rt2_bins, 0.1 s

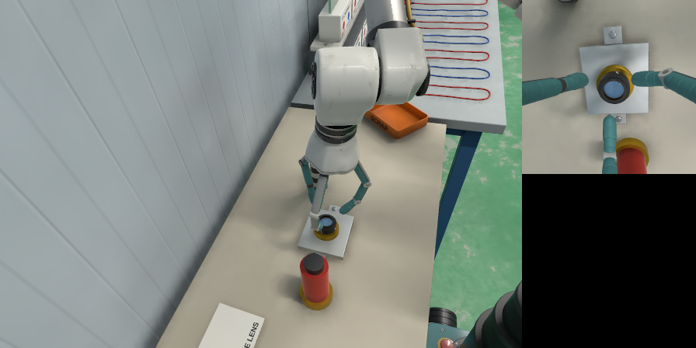R 403 -42 70, 10 -3 -99, -78 62 -9, 52, tips 0 -31 200, 29 17 200, -28 17 200. Camera 308 371 614, 32 -63 -71, -94 -31 -15

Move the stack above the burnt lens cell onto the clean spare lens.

0 131 118 136 128 130 128 175 128 128 128 128 128 128 128 128 128
